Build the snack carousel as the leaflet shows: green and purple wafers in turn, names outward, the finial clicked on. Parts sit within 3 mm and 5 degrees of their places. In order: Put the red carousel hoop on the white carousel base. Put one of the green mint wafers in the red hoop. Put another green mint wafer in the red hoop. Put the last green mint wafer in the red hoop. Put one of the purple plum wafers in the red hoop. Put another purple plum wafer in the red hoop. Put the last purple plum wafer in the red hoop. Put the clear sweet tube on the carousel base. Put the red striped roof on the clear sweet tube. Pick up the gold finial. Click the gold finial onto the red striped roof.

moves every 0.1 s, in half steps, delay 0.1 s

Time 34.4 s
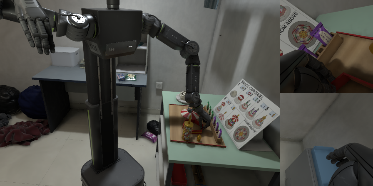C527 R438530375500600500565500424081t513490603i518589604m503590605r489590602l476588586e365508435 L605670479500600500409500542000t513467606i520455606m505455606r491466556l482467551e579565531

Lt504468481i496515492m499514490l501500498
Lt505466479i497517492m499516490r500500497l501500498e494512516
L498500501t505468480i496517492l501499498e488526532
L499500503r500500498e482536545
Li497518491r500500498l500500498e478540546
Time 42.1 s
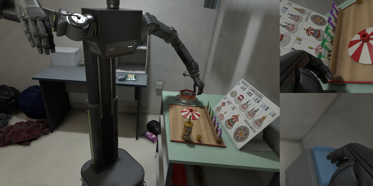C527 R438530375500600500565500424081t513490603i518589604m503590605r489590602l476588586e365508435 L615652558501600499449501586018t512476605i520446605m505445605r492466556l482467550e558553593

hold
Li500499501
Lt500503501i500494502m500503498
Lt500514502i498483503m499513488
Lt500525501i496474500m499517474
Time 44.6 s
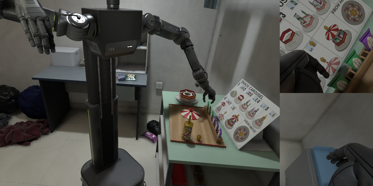C527 R438530375500600500565500424081t513490603i518589604m503590605r489590602l476588586e365508435 L626651518499600500406499533023t513485604i513436605m505463563r492466556l482467550e574557570

L515514425500462500500
L508510458
hold
hold
L498500501500498500500
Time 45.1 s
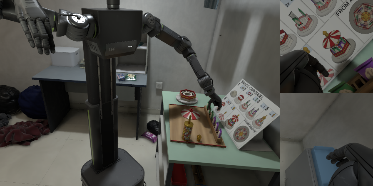C527 R438530375500600500565500424081t513490603i518589604m503590605r489590602l476588586e364508435 L628653506498600500401498513024t513486604i513435605m505463563r492466556l482467550e574564562

hold
hold
L501512497501498502500t500497500i500502500
L501526497t500495500i500504500
L501538497501498502500
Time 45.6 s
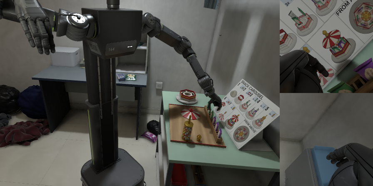C527 R438530375500600500565500424081t513490603i518589604m503590605r489590602l476588586e365508435 L629654506497600500401497511023t513485604i513436605m505463563r492466556l482467550e574566560

L497542499503498501500t500496500i500504500
L498530501
Lt500497500i500503500
Li499503500
Lt499497500i499503500
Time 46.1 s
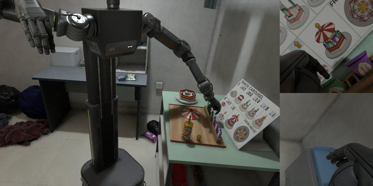C527 R438530375500600500565500424081t513490603i518589604m503590605r489590602l476588586e365508435 L629661505497600502401496510015t513480604i513441605m505463563r492466556l482467550e573570557

Lt500497500i500503500
Li500504500
Lt500497500i500504500
Lt500497500i500504500
Lt500497500i501504500
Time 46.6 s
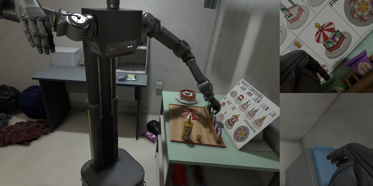C527 R438530375500600500565500424081t513490603i518589604m503590605r489590602l476588586e365508435 L629661505497600502401497510008t513476604i513446605m505463563r492466556l482467550e573570557

Lt500497500i501504500
Lt499497500i500504500
L499496503t500497500i500504500
L499478503t500499500i500501500m500500499r500500499l500500499
L499458503i500501499m500500498r500500498
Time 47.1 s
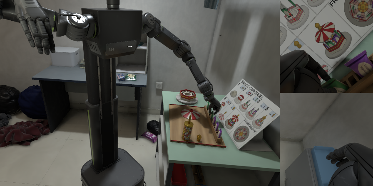C527 R438530375500600500565500424081t513490603i518589604m503590605r489590602l476588586e365508435 L629660505497600502401497510004t513473604i513450606m505463563r492466556l482467550e573569557

L498440508500492500500l500500498
L495434518500482500500t500497499i500503499
L487438538501462502500m500500499r500500499
L475448557501444502500
L464462569504432502500
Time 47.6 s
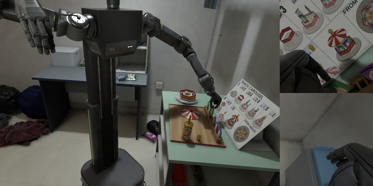C527 R438530375500600500565500424081t513490603i518589604m503590605r489590602l476588586e365508435 L627648509496600501400496496004t513473604i513450605m505463561r492466554l482467548e575562565

L454474576504428502500
L450484576504426502500
L448490578504426502500
L448492578505424504500
L453494581505424504500e501478516
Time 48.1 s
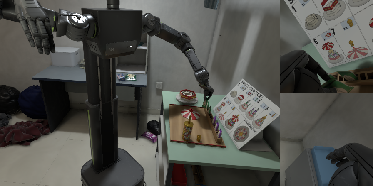C527 R438530375500600500565500424081t513490603i518589604m503590605r489590602l476588586e365508435 L618643525495600500416496446004t513473604i513450605m505463560r492466554l482467548e573558571

L460494584503424505500e508464512
L470494589503426505500e511456509
L480492593503426505500e508456512
L491492595503424505500
L501492595502424506500
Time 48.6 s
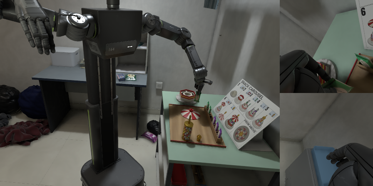C527 R438530375500600500565500424081t513490603i518589604m503590605r489590602l476588586e365508435 L611642543492600499458496409004t513473604i513450605m505463560r492466554l482467548e575550574

L506494597501424504500
L510498594501426504500
L510502594501426504500
L506512592499426506500
L503520587499428503500
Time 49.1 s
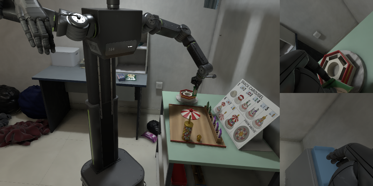C527 R438530375500600500565500424081t513490603i518589604m503590605r489590602l476588586e365508435 L612642565491599493519495402004t513473604i513450605m505463560r492466554l482467548e574548576

L499524570499440503500
L495522551498454501500
L494514530500474500500
L496506515500488500500
hold
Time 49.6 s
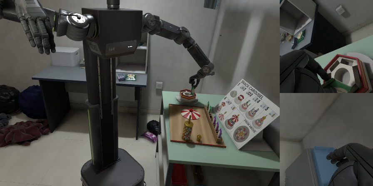C527 R438530375500600500565500424081t513490603i518589604m503590605r489590602l476588586e365508435 L612646575492599489549495413004t513473604i513450605m505463560r492466554l482467548e573551575

hold
hold
L499502498503498505500e508504483
L502502496504498509500e513510470
L506508494
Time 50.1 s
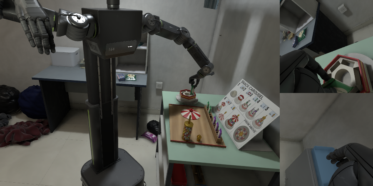C527 R438530375500600500565500424081t513490603i518589604m503590605r489590602l476588586e365508435 L612647576490599490550496413004t513473604i513450605m505463560r492466554l482467548e574552573

L505514497501498504500
L500518500
L498516501
L501510504
L503504505
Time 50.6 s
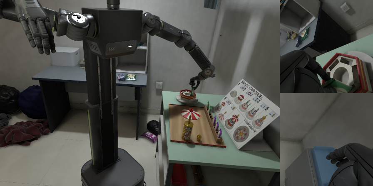C527 R438530375500600500565500424081t513490603i518589604m503590605r489590602l476588586e365508435 L613650575487599491551498414004t513473604i513450605m505463560r492466554l482467548e575556569

L505502504
L503506501502500499500
L496510498504500495500
L491514494506500491500
L488518493506500487500
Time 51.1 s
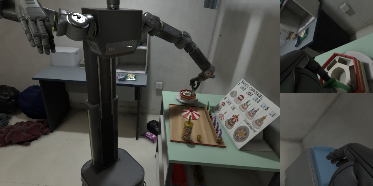C527 R438530375500600500565500424081t513490603i518589604m503590605r489590602l476588586e365508435 L613651575489599492551499414004t513473604i513450605m505463560r492466554l482467548e575557568

L489522491507500486500
L490524492507500488500
L493526493504500492500
L495522496
L497516499501500497500
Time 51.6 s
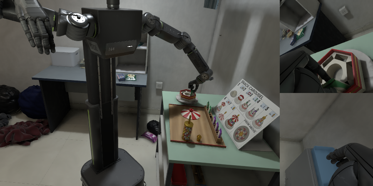C527 R438530375500600500565500424081t513490603i518589604m503590605r489590602l476588586e365508435 L612657573497600497551499414004t513473604i513450605m505463560r492466554l482467548e574560567

L497510499
hold
hold
hold
Lt501498500i500502500
Lt500499500i500501500
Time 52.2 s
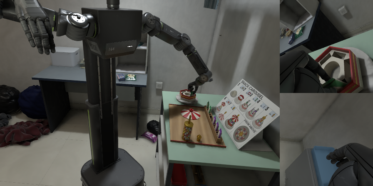C527 R438530375500600500565500424081t513490603i518589604m503590605r489590602l476588586e365508435 L612658573498600497551498414003t513473604i513451605m505463560r492466554l482467548e574561566

Lt500501500i500499500
Lt500502500i500498500
Lt500503500i500497500
Lt500503500i500497500
Lt500504500i500495500
Lm500500501r500500501l500500501
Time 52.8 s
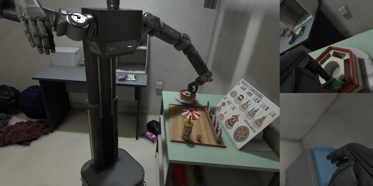C527 R438530375500600500565500424081t513490603i518589604m503590605r489590602l476588586e365508435 L612658573498600497551498414008t513476604i513447605m505463560r492466554l482467548e574561566

Li499497500
Lm500500502r500500502l500500501
Ll500500501
hold
L498494501
L498476501
L500456500500502500500
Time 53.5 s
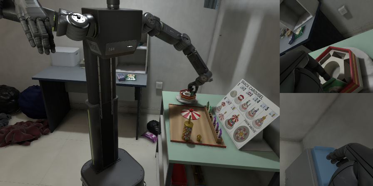C527 R438530375500600500565500424081t513490603i518589604m503590605r489590602l476588586e365508435 L612658573498600497551498414012t513478604i512443605m505463562r492466556l482467550e574560567

L501440490500512500500
L503436476500526500500
L507444452500548500500
L512454432500566500500
L515462418500578500500
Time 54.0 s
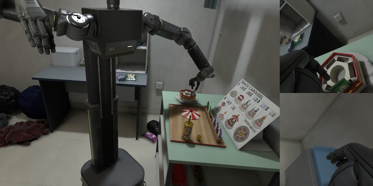C527 R438530375500600500565500424081t513490603i518589604m503590605r489590602l476588586e365508435 L613646568497600498533499406012t513478604i512443605m505463562r492466556l482467550e575550573

L516464412499582498500
L516466412499582498500
L514468412499582498500
L515470411499582498500
L515472411499582498500e508492490
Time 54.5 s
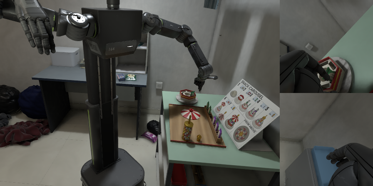C527 R438530375500600500565500424081t513490603i518589604m503590605r489590602l476588586e365508435 L617639549497600499473499404012t513478604i512443605m505463562r492466556l482467550e576547573

L517478410499582498500
L516484412499580498500
L512494425499568498500
L508502444497552499500
L503506469497530499500
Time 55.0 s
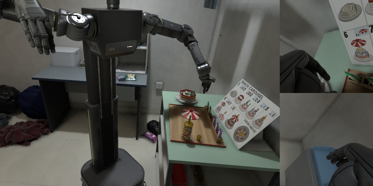C527 R438530375500600500565500424081t513490603i518589604m503590605r489590602l476588586e365508435 L620635530498600501425499434012t513478604i512443605m505463562r492466556l482467550e577547570

hold
L499500498499504498500
hold
hold
hold
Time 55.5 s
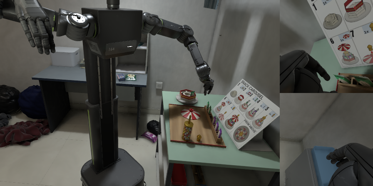C527 R438530375500600500565500424081t513490603i518589604m503590605r489590602l476588586e365508435 L621636527498600500419499442012t513478604i512443605m505463562r492466556l482467550e577548570

B495505500
B486514500
B475524501
B466532503
B459538504
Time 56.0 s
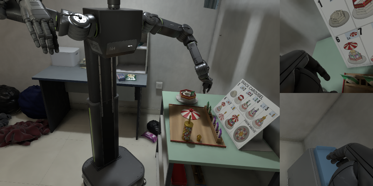C527 R439531386500600501566501425081t513490603i518589604m503590605r489590602l476588586e365508448 L621636540498600501419499441012t513478604i512443605m505463562r492466556l482467550e577547584

B456542503
B455543503
B456541503
B461536503
B468530503
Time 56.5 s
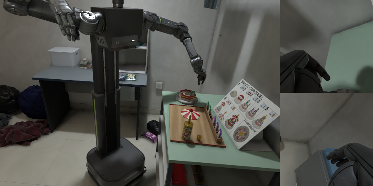C527 R442530420500600500567500425081t513490603i518589604m503590605r489590602l476588586e368508477 L623636574498600500420498440012t513478604i512443605m505463562r492466556l482467550e578548616

B477522502
B487513501
hold
hold
hold
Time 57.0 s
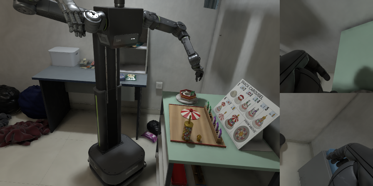C527 R443530428500600500567500426081t513490603i518589604m503590605r489590602l476588586e368508486 L623636584498600500420499440012t513478604i512443605m505463562r492466556l482467550e578548625

hold
hold
L498500508
hold
hold
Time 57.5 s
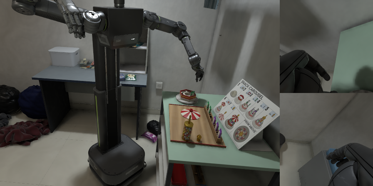C527 R443530428500600500567500426081t513490603i518589604m503590605r489590602l476588586e368508486 L623636584498600500420499440012t513478604i512443605m505463562r492466556l482467550e578548625

hold
hold
hold
hold
L503496486500508500500t500502500i500497500
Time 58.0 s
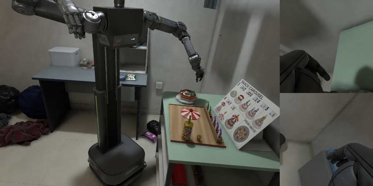C527 R443530427500600500567500426081t513490603i518589604m503590605r489590602l476588586e368508486 L623636583498600500420499440012t513478604i512443605m505463562r492466556l482467550e578548625

L506496462500518500500t500508500i500492500
L514504431500532500500t500508500i500492500
L519516409499542498500
L520530396499548498500
L520538393499550498500
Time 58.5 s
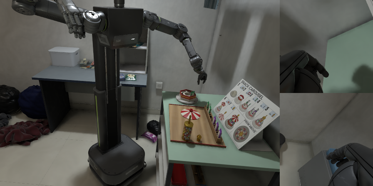C527 R443530427500600500567500426081t513490603i518589604m503590605r489590602l476588586e368508486 L626638569498600501408499460024t513486604i512435606m505463562r492466556l482467550e580553618

L520544393497552499500
L521548395497552499500
L520548396497552499500e503538421
L519548401499550498500
L515540418499542498500
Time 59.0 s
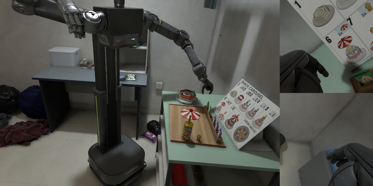C527 R443530428500600500567500426081t513490603i518589604m503590605r489590602l476588586e368508486 L631649546498600501400498497025t513487604i512435605m505463562r492466556l482467550e581562602

L511532440499532498500
L507518467
hold
L501500497497502499500
L499498503
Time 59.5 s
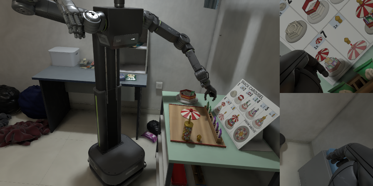C527 R443530428500600500567500426081t513490603i518589604m503590605r489590602l476588586e368508486 L632653537498600501401498511025t513487604i512435605m505463562r492466556l482467550e580565595

hold
L499502503t500497500i500503500
L498516501t500495500i500506500
L498530501503500501500t500495500
L497540499t500496500i500506500
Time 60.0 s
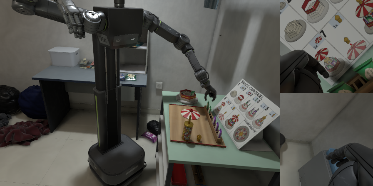C527 R443530428500600500567500426081t513490603i518589604m503590605r489590602l476588586e368508486 L632655538498600501401498511019t513483604i513440606m505463562r492466556l482467550e579566594

L497540499503498501500t500496500i500506500
L498528501i500506500
Lt500496500i501506500
Lt500496500i501506500
L498500501t500496500i501506500
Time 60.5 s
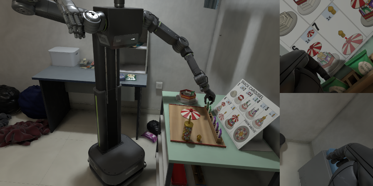C527 R443530427500600500567500426081t513490603i518589604m503590605r489590602l476588586e368508486 L632661537498600502401497511009t513477604i513448606m505463562r492466556l482467550e578570590

Lt500496500i500506500
Lt500496500i501506500
Lt500499500i500504499
Lt500498499m500500499r500500499
Lm500500498l501500499
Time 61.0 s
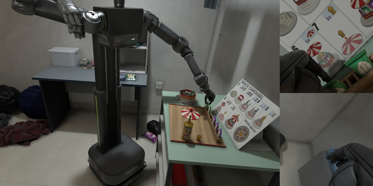C527 R443530428500600500567500426081t513490603i518589604m503590605r489590602l476588586e368508486 L632661537498600502401497510005t513476605i513453606m505463562r492466555l482467550e578570590

Lr500500498
L499498503
hold
hold
L501498504
hold
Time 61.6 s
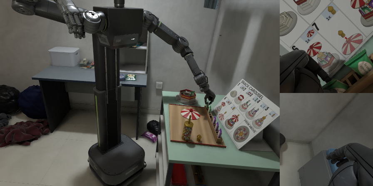C527 R443530428500600500567500426081t513490603i518589604m503590605r489590602l476588586e368508486 L632661537498600502401497511005t513476604i513453606m505463560r492466554l483467549e578570590

hold
hold
L498476504
L498454504500502500500
L497436509500508500500
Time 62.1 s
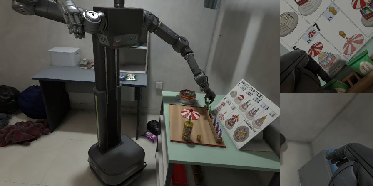C527 R443530427500600500567500426081t513490603i518589604m503590605r489590602l476588586e368508486 L632658538498600502401498511005t513476604i513453606m505463560r492466554l483467549e579568592

L495432518500520500500e523450552
L491438537503538501500
L490448554503558501500
L493462572503570501500
L499474582503576501500
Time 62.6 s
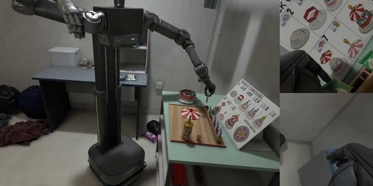C527 R443530428500600500567500426081t513490603i518589604m503590605r489590602l476588586e368508486 L631645546499600504408498540005t513476604i513453606m505463560r492466554l483467549e582557608

L501484588503576501500
L501490585503574501500
L500492569502560499500
L498492552499546498500
L498494540501534497500
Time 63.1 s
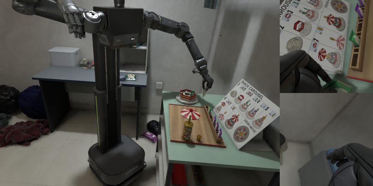C527 R443530428500600500567500426081t513490603i518589604m503590605r489590602l476588586e368508486 L631643562502600506439496579005t513476604i513453606m505463560r492466554l483467549e582546617

L495494537501528497500e497488517
L493494536501528497500e484508534
L480494547499542498500
L470492560501558497500
L456488568501570497500
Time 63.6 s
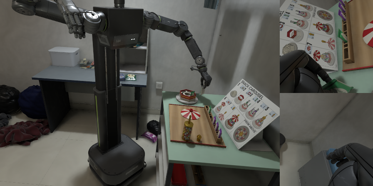C527 R443530428500600500567500426081t513490603i518589604m503590605r489590602l476588586e368508486 L628643571505600506462496593005t513476604i513453606m505463560r492466554l483467549e578547625

L448488566499576496500
L440492561498578497500
L438498558498578497500
L439508560498576497500
L443518562499576498500
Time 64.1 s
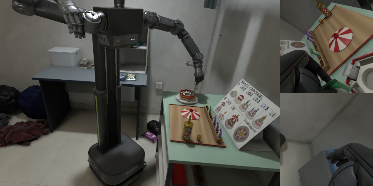C527 R443530428500600500567500426081t513490603i518589604m503590605r489590602l476588586e368508486 L617641584511599501518497598005t513476604i513453606m505463560r492466554l483467549e574545633

L454526557499566498500
L468528545500552500500
L481520529502534499500
hold
hold
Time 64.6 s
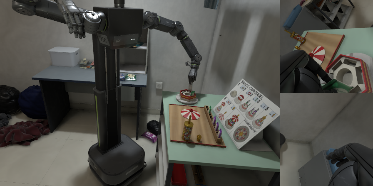C527 R443530428500600500567500426081t513490603i518589604m503590605r489590602l476588586e368508486 L610646592512599496551497586005t513476604i513453606m505463560r492466554l483467549e574548633

hold
hold
L498500501
L497504499
L494514499499496496500
L493522497500496493500
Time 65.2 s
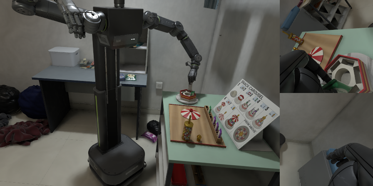C527 R443530428500600500567500426081t513490603i518589604m503590605r489590602l476588586e368508486 L610647592513599497551496586005t513476604i513453606m505463560r492466554l483467549e574548633

L494522499
L494516502
L493508504
L492504506
L493504504
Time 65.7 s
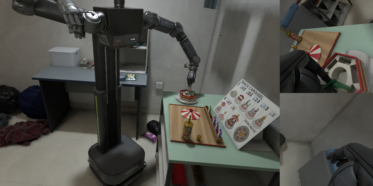C527 R443530428500600500567500426081t513490603i518589604m503590605r489590602l476588586e368508486 L609650592515599497550495587005t513476604i513453606m505463560r492466554l483467549e573550632

L498506504501500502500
L504512499503500505500
L509516496505500511500
L512522497506500513500
L512524497508500512500
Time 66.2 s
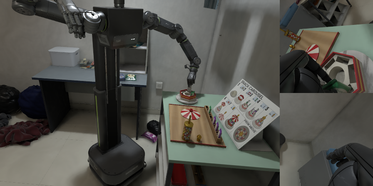C527 R443530428500600500567500426081t513490603i518589604m503590605r489590602l476588586e368508486 L610654592509600500550496586005t513476604i513453606m505463560r492466554l483467549e574554629

L509526499508500509500
L507524500507500507500
L501520502
L498514501
hold
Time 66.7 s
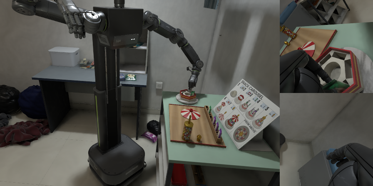C527 R443530428500600500567500426081t513490603i518589604m503590605r489590602l476588586e368508486 L611658592505600503550495586005t513476604i513453606m505463560r492466554l483467549e574561623

L499502503
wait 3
Lt500499500i500501500
Lt500499500i500501500
Lt500501500i500499500
Lt500502500i500499500
Lt500503500i500498500
